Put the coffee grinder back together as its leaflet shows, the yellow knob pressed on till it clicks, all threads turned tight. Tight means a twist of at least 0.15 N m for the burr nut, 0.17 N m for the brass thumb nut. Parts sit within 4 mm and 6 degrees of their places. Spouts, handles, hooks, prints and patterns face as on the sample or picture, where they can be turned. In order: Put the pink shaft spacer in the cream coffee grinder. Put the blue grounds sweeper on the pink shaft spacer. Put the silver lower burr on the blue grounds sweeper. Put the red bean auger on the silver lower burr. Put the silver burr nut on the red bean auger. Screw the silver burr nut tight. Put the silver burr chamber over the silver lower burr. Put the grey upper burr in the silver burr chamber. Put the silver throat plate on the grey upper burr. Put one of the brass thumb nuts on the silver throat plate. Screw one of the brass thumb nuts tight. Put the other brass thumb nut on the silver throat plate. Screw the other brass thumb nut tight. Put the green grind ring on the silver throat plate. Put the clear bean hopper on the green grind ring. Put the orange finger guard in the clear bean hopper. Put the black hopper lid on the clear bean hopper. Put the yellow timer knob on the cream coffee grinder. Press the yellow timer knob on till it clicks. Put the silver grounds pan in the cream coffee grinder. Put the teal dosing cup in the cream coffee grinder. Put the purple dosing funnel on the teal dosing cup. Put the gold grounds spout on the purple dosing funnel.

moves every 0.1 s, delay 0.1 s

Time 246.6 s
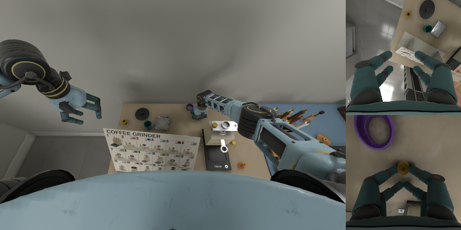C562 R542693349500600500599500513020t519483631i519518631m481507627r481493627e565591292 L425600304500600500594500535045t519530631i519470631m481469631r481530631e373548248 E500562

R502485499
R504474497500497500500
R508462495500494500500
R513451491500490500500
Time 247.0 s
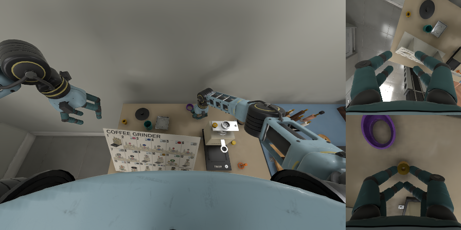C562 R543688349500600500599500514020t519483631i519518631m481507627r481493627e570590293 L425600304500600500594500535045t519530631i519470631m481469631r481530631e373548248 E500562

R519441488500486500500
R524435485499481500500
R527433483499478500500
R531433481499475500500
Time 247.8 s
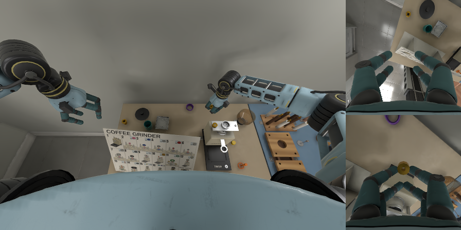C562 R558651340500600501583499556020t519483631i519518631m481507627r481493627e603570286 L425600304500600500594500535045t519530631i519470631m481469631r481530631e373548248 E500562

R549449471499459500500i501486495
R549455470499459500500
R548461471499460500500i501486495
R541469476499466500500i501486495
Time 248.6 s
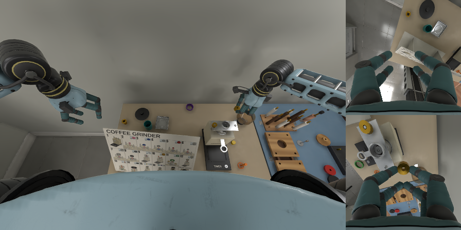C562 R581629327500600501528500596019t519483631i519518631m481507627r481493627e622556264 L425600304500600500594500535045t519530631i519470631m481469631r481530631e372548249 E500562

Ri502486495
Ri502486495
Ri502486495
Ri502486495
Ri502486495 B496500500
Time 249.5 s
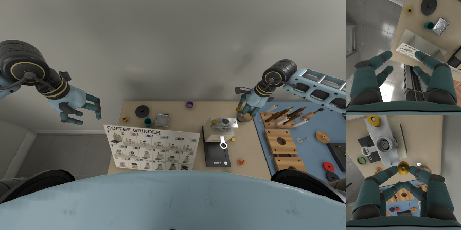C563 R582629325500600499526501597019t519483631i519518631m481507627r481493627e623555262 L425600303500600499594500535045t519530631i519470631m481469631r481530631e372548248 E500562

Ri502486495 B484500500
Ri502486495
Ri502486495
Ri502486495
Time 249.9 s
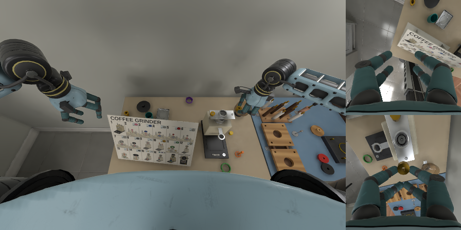C562 R582628327500600500526500597019t519483631i519518631m481507627r481493627e622556265 L425600305500600500594500535045t519530631i519470631m481469631r481530631e373548250 E500562

Ri503486495
Ri503486495
Ri503486495
Ri503486495
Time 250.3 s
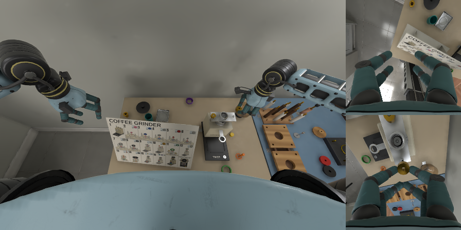C562 R582628326500600500526500597019t519483631i519518631m481507627r481493627e622555263 L425600304500600500594500535045t519530631i519470631m481469631r481530631e372548248 E500562

Ri503486495
Ri503486495
Ri503486495
Ri503486495
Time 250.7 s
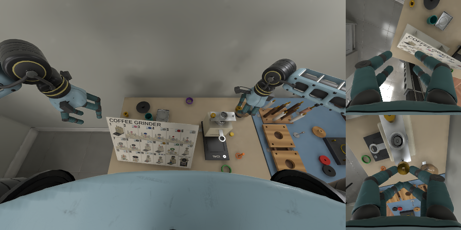C562 R582629326500600500526500597019t519483631i519518631m481507627r481493627e622556263 L425600304500600500594500535045t519530631i519470631m481469631r481530631e372548248 E500562

Ri503486495
Ri503486495
Ri503486495
R500502500t499508498i503486495
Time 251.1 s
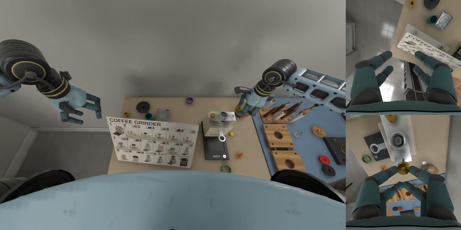C562 R582628326500600500526500597019t519483631i519518631m481507627r481493627e622556264 L425600304500600500594500535045t519530631i519470631m481469631r481530631e372548249 E500562

R499505500i503486495
R499509499i503486495
R499511499i503486495
R499511499i503486495
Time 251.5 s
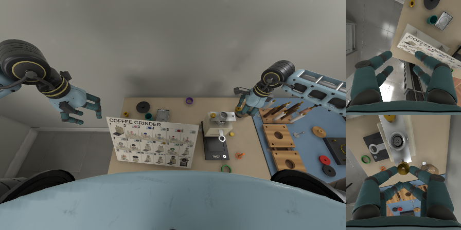C562 R582630326500600500526500597019t518483631i519518631m481507627r481493627e622556264 L425600304500600500594500535045t519530631i519470631m481469631r481530631e372548249 E500562

R499510500i503486495
Ri503486495
Ri503486495
Ri503486495
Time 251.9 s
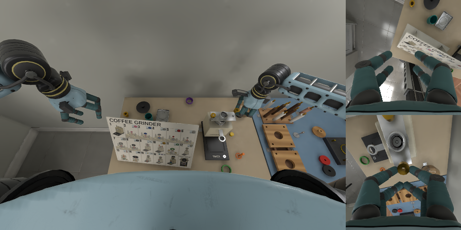C562 R582633326500600500526500597019t518483631i519518631m481507627r481493627e622557264 L425600304500600500594500535045t519530631i519470631m481469631r481530631e372548249 E500562

Ri503486495
Ri503486495
Ri503486495
Ri503486495
Ri503486495
Ri503486495
Ri503486495
Ri503486495
Ri503486495
Ri503486495
R500501498500500501500i503486495
R500504498i503486495
R501509497501500502500i503486495
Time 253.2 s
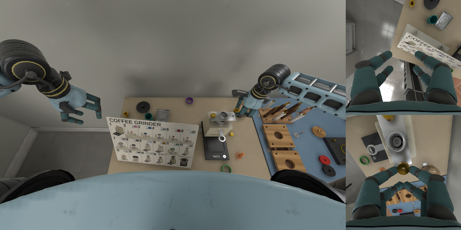C562 R582633326500600500526500597019t518483631i519518631m481507627r481493627e622557265 L425600304500600500594500535045t519530631i519470631m481469631r481530631e372548249 E500562

R502513497501500502500i503486495
R502515497i503486495
R502515498i503486495
R501512498501500501500i503486495
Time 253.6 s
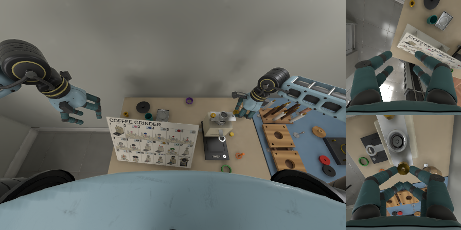C562 R582637326498600500526500597019t518483631i519518631m481507627r481493627e622558264 L425600304500600500594500535045t519530631i519470631m481469631r481530631e372548249 E500562

R500508499i503486495
Ri503486495
Ri503486495
Ri502486495
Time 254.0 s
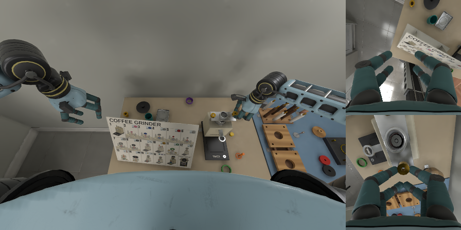C562 R582640326498600501526500597019t518483631i519518631m481507627r481493627e622559264 L425600304500600500594500535045t519530631i519470631m481469631r481530631e372548249 E500562

R500500498i502486495
Ri502486495
Ri502486495
Ri502486495
R500500499i502486495
R500502499i502486495
R500503499i502486495
R500505499i502486495
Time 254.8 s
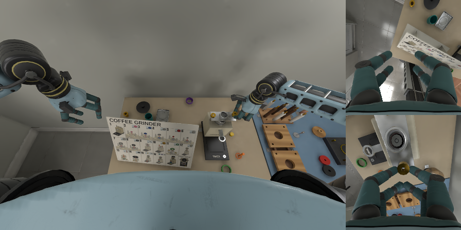C562 R583641326497600501526500597019t518483631i519518631m481507627r481493627e622559264 L425600304500600500594500535045t519530631i519470631m481469631r481530631e372548249 E500562

R500506499i502486495
R500506499i502486495
R500505499i502486495
R499504499i502486495
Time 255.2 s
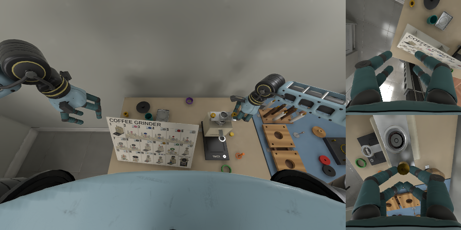C562 R583643326497600501526500597019t518483631i519518631m481507627r481493627e621559264 L425600304500600500594500535045t519530631i519470631m481469631r481530631e372548249 E500562

Ri502486495
Rt501508497i502486495
R499499499500500500500i502486495
Ri502486495
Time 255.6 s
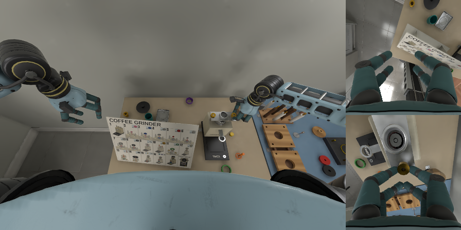C562 R582644326497600501526500597019t518483631i519518631m481507627r481493627e621560265 L425600304500600500594500535045t519530631i519470631m481469631r481530631e372548249 E500562

Ri502486495
Ri502486495
R499499499500502500500t500509497i502484494m500497499r500503499
R498499497500512499500t500510496i502483493m500496498r500504498
R497499495499525498500i502483493
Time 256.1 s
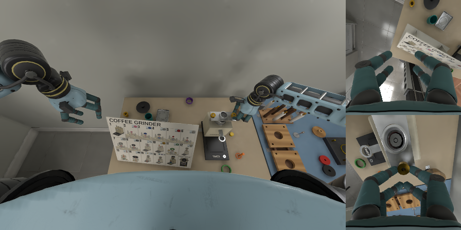C562 R582643326497600501527500596019t518483631i519518631m481507627r481493627e621560265 L425600304500600500594500535045t519530631i519470631m481469631r481530631e372548249 E500562

R495499493498544497500i502483493m500496498r500504498
R493499492496560496500i502483493
R490498493494571495500t500510497i502483494
R489497494491577494500i502483494e491505517
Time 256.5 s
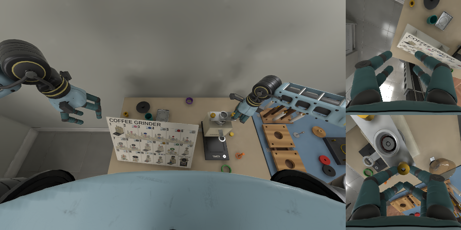C562 R581643324500600499559500580019t518483630i519518631m481506627r481494627e621560265 L425600304500600500594500535045t519530631i519470631m481469631r481530631e372548249 E500562

R488497497487578495500i502483494e490505519
R489497500485579497500i502483493e489506519
R489497502483578500500i502484493e491507514
R491496504482578503500i502484493e494505509
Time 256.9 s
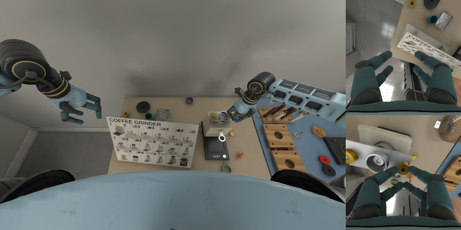C562 R578643323500599487599502512019t518482631i519518631m481506627r481494627e618562270 L425600304500600500594500535045t519530631i519470631m481469631r481530631e372548249 E500562

R494496506480577509500i502484493
R496496508481577513500i502484494
R498497508485577514500i502484494
R500497508491578512500i502484494
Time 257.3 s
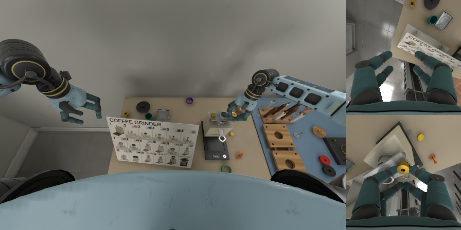C562 R575642324473593476570502429019t518482631i519517631m481506627r481493627e618564270 L425600304500600500594500535045t519530631i519470631m481469631r481530631e373548249 E500562

R501498507495579508500i502484494
R502499507498580504500i502484494
R503499506498580500500i502484494
R504499506497580495500i502484494
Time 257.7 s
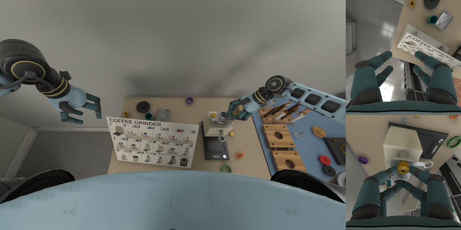C562 R574641327456590498505500400019t518482631i519517631m481506627r481493627e622562262 L425600304500600500594500535045t519530631i519470631m481469631r481530631e373548249 E500562

R504500506493578490500i502484494
R504501506488577487500i502484494
R506501506485577488500i502484494e492506522
R509502505484579491500i502484494
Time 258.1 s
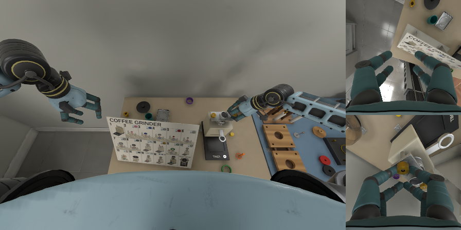C562 R575642330474594522430498428019t518482631i519517631m481506627r481493627e624559256 L425600304500600500594500535045t519530631i519470631m481469631r481530631e373548249 E500562

R511501502484579494500i502484494
R512502500484578497500i502484494
R510502498486568500500t501511496i502483493
R508501497488555501500i502483493
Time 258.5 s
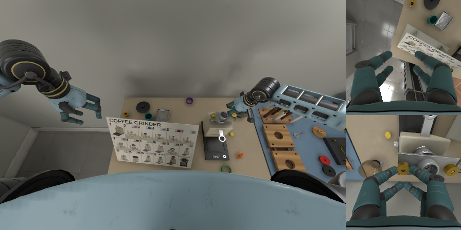C562 R578643331500599514401498512019t518483631i519518631m481506627r481494627e620563265 L425600304500600500594500535045t519530631i519470631m481469631r481530631e373548248 E500562

R506501496492535501500i502483493
R503500497496519501500i502483493
Ri501483493
Ri502483493
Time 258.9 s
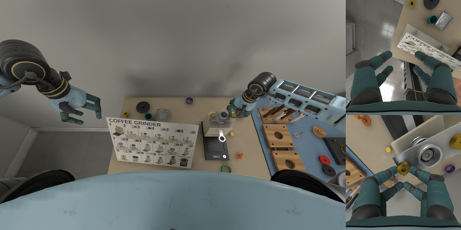C562 R580643331502600505412499548019t518483631i519518631m481506627r481494627e619564267 L425600304500600500594500535045t519530631i519470631m481469631r481530631e372548248 E500562

Ri502483493
Ri502483493
Rt500508497i501487495m500497499r500503499
Rt500503500i500496499m500499500r500501500
Rt500499500i500501500m500501500r500499500
Rt500497500i500503500m500503500r500497500
Rt500496500i500504500m500504500r500496500
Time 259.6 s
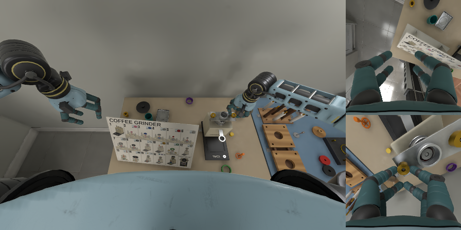C562 R580643331502600505413499550022t518481631i519520631m481507627r481492627e619564267 L425600304500600500594500535045t519530631i519470631m481469631r481530631e372548248 E500562

R500500498
Rt500499500i500501500m500506501r500494501
Rm500508503r500492503
Rm500508503r500492503
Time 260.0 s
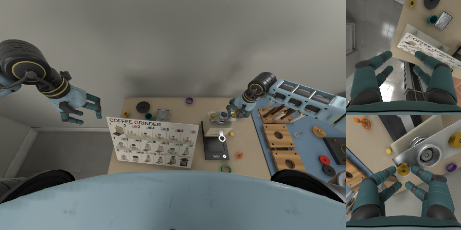C562 R580643331502600505413499550028t518478631i519523631m481513628r481487628e619564268 L425600304500600500594500535045t519530631i519470631m481469631r481530631e372548249 E500562

R500498499m500507503r500493503
R499497499500497500500
R497494500501485499500m500503501r500497501
R495492501503469499500m500502500
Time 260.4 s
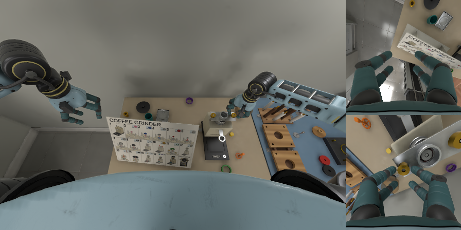C562 R580643331502600505413499549028t518478631i519523631m481520631r481480631e619564268 L425600304500600500594500535045t519530631i519470631m481469631r481530631e372548249 E500562

R493492500507451498500
R491493499512438499500r500499500
R490495496517430501500
R491495494520428504500
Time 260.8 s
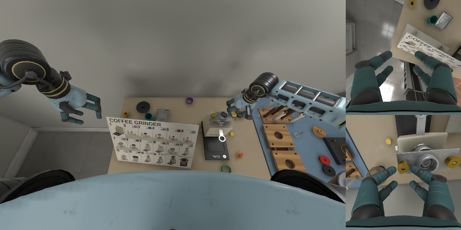C562 R578641332499599513400499501028t518478631i519523631m481522631r481479631e620563266 L425600304500600500594500535045t519530631i519470631m481469631r481530631e373548249 E500562

R493496491521427509500
R496496491520427513500
R498496492516427514500
R500497493512426513500e500498502
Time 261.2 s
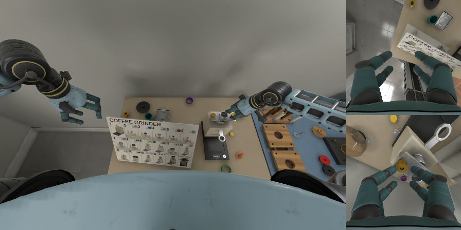C562 R575640329474594523429497430028t518478631i519523631m481522631r481478631e624559257 L425600304500600500594500535045t519530631i519470631m481469631r481530631e372548249 E500562

R500497494507425510500
R499498494504423506500
R498498494502423502500
R498498493503423497500
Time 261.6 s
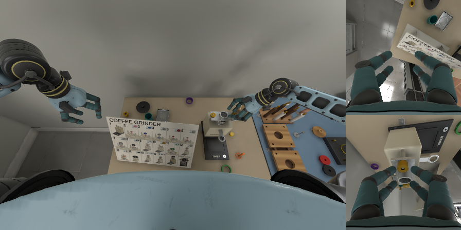C562 R575639327456590500500500400028t518478631i519523631m481522631r481478631e623560259 L425600304500600500594500535045t519530631i519470631m481469631r481530631e372548249 E500562

R500499491506424491500
R502500491511425486500
R504501491515426486500
R506502492518426488500
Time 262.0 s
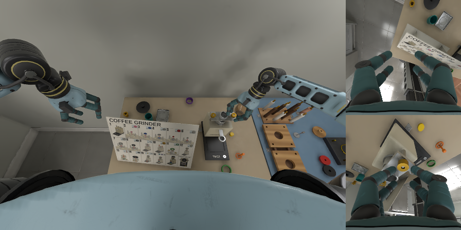C562 R575640324475594476572502431028t518478631i519523631m481522631r481478631e618563269 L425600304500600500594500535045t519530631i519470631m481469631r481530631e372548248 E500562

R508502494518425492500e501495500
R509502496517425496500e505492494
R510502498515424500500
R510502500513424502500
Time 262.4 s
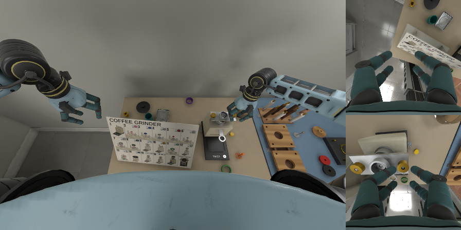C562 R578641323499599485600501504028t518478631i519523631m481522631r481478631e618562271 L425600304500600500594500535045t519530631i519470631m481469631r481530631e373548249 E500562

R510501503509423503500
R509500505505423502500
R508500508502423501500
R505500509501423500500
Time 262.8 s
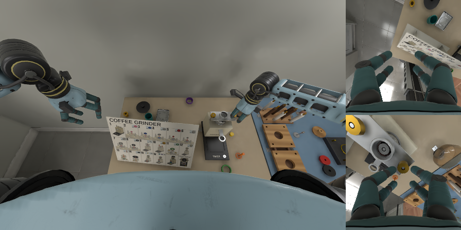C562 R581641324504600497566500575028t518478631i519523631m481522631r481478631e620560267 L425600304500600500594500535045t519530631i519470631m481469631r481530631e372548249 E500562

R503501510500426500500
R502503509500432500500
R501505506500449500500
R500506503500468500500
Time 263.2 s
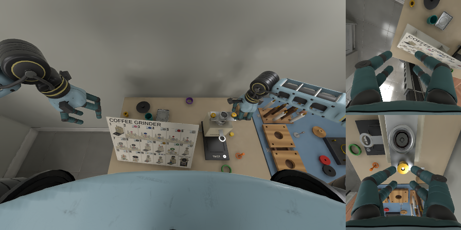C562 R582641327505600500495500600028t518478631i519523631m481522631r481478631e620560268 L425600304500600500594500535045t519530631i519470631m481469631r481530631e372548249 E500562

R500505501500484500500
hold
hold
hold
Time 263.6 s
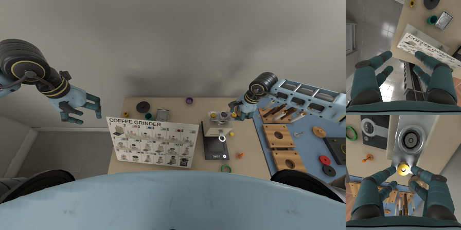C562 R582643328505600501475500597028t518478631i519523631m481522631r481478631e619561268 L425600304500600500594500535045t519530631i519470631m481469631r481530631e372548249 E500562

hold
Rt501505500i500494500m500495500r500505500
Rm500490500
Rt500505500i500494500m500496500r500505500
Rt500500499i500499500m500495500r500505500
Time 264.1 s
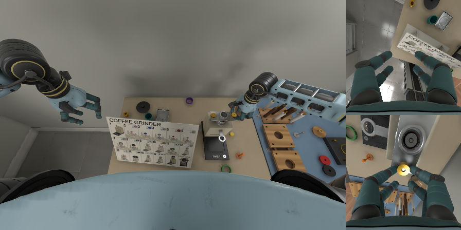C562 R582643328505600501475500597022t519482631i519519632m481516631r481482631e619561268 L425600304500600500594500535045t519530631i519470631m481469631r481530631e372548249 E500562

Rt500500499m500497500r500505500
Rt500504499i500494498m500496499r500503499
Rt500509498i500487496m500492497r500508497
Rt500512496i500482493m500487494r500513494
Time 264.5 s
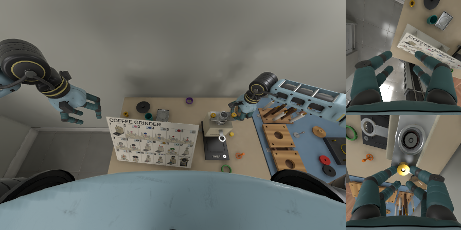C562 R582643328505600501475500597021t519482631i519519632m481512630r481487631e619561268 L425600304500600500594500535045t519530631i519470631m481469631r481530631e372548249 E500562

Rt500512495i500481492m500488494
Rt500512496m500492496r500508496
R500499499501501500500
R500499498501506500500
R500499497500515500500e500497501
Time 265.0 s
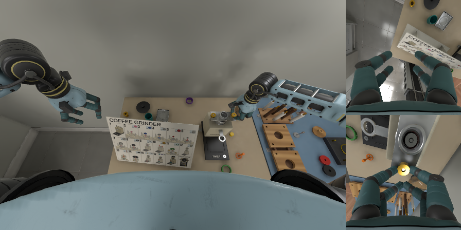C562 R582643328505600501475500597019t519483631i519518631m481506627r481493628e619561268 L425600304500600500594500535045t519530631i519470631m481469631r481530631e372548249 E500562

R500499494500534500500
R499499491500553500500
R498500489500568500500
R496500488500576500500
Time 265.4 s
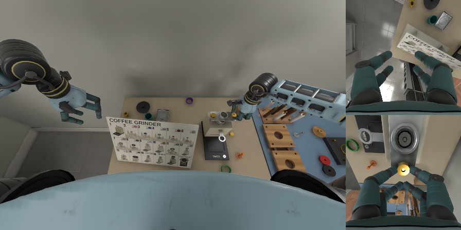C562 R582643327505600500503500600019t519483631i519518631m481506627r481493628e620560268 L425600304500600500594500535045t519530631i519470631m481469631r481530631e372548249 E500562

R493499489499580500500
R491499491497581499500
R490498494494581497500e495503509
R489498497490581496500e492504514
